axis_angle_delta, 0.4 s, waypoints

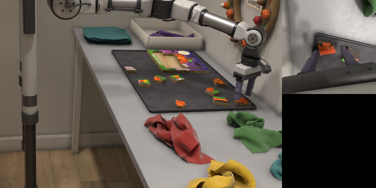R 879 -237 48, 0 -1 -100, -90 -44 0, 62. Base. Camera 53 -1532 663, 29 87 -41, 96 -27 11

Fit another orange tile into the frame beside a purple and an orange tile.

position: 0.8 0.3 -1.9; rotation: 0.58 0.25 0.78 0.7
base: 0.0 0.0 0.0
